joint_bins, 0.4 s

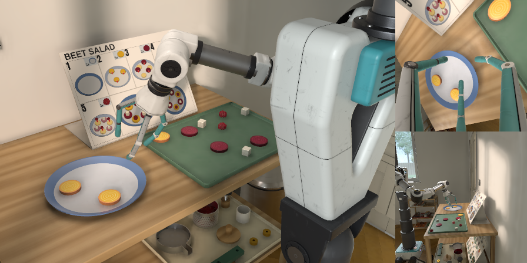R joints 49 29 -53 97 -137 82 28, 605 -20 88, 41 17 -90, -83 -34 -44, 79, tips 0 -46 199, 40 23 200, -40 23 200. Torso joints 473. Base. Camera -251 497 686, 65 -58 -49, -65 -76 2

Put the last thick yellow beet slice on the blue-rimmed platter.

127 147 139 109 135 114 120 115 128 128 128 128 128 128 128 128 128 128 128 128 128
